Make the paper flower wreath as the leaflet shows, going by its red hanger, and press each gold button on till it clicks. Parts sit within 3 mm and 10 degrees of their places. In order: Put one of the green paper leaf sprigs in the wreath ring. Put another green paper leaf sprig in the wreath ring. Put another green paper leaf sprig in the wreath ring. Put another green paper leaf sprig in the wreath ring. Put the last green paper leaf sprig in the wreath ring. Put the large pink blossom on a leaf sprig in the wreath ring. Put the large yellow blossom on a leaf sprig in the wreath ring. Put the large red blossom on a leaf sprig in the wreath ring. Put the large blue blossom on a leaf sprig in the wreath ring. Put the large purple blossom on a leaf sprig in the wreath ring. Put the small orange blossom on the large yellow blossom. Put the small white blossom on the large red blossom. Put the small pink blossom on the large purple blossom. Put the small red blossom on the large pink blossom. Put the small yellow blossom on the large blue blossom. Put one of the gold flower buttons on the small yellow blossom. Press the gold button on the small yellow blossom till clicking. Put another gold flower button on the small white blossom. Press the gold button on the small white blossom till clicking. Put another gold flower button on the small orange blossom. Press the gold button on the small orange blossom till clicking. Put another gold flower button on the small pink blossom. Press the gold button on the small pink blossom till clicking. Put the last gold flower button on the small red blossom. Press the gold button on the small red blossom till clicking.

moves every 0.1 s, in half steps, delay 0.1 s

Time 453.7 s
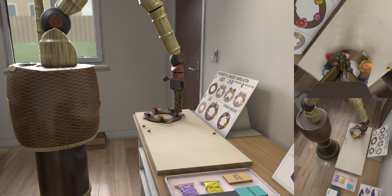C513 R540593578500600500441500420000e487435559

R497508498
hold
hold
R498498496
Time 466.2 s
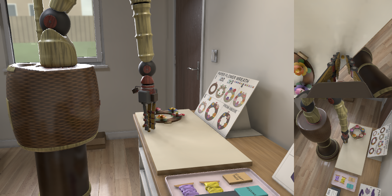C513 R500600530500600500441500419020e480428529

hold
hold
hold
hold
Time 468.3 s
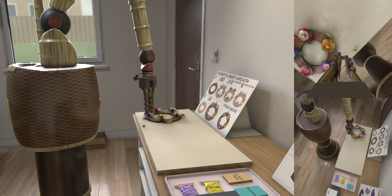C513 R499588563500600499441499419012e471418554

R497504585
R499510565
R500516539
R500516514
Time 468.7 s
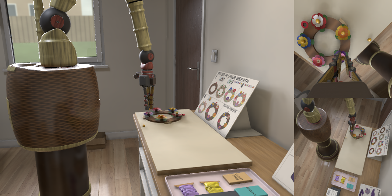C513 R499589582500600499441499419012e469421566

hold
hold
hold
R498498499
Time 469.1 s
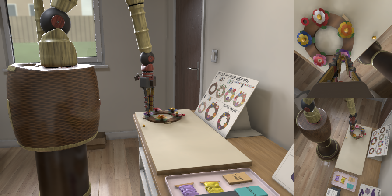C513 R500591584500600500441500419012e470423567

hold
hold
hold
hold
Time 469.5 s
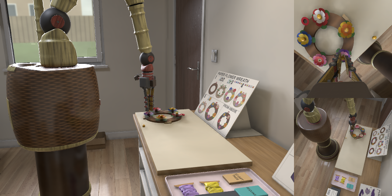C513 R499592584500600500441500419012e470423568

R498498496
R499500494
R499500494
R499500497
R498502499
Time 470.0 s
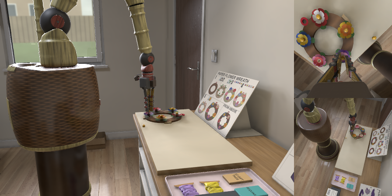C513 R499592584500600500441500419012e470423567

R498504499
R499504497
R499502497500500500508
R498500496
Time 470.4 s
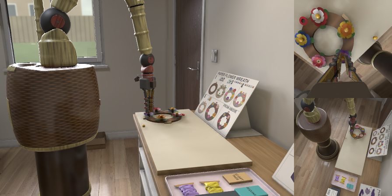C513 R499593584500600500441500419012e471424568

hold
hold
R498498499
hold
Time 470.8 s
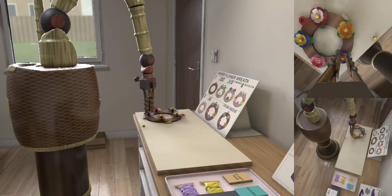C513 R499594584500600500441500419020e471425568

hold
R499496497
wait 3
R501490498
R502486501500500500480
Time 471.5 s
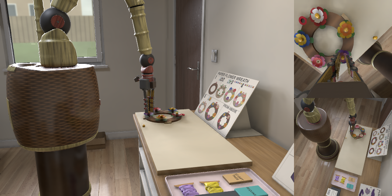C513 R499594584500600500441500419020e471425568

R502488501
hold
hold
hold
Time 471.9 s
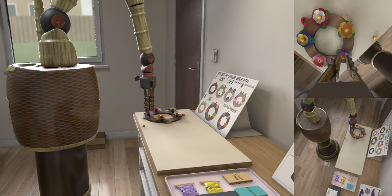C513 R500592584500600500441500419016e470424568

hold
hold
hold
hold
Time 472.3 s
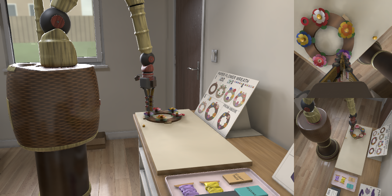C513 R500592584500600500441500419000e470424568

R501500498
R503502499
R502504501
R500506500
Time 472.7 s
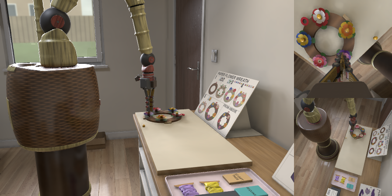C513 R500593584500600500441500419000e471424568

R499508497
R499510497
hold
hold
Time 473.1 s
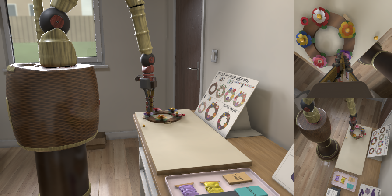C513 R500593585500600499441500419000e471425568

R498502499
R499490497
R495480482501500498520
R489472456
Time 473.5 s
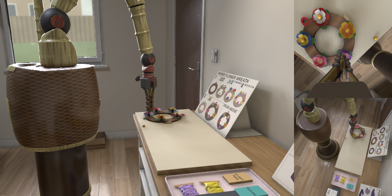C513 R501592584500600499441499419000e471424568

R484474428
R483486408
R480496399
R480498399
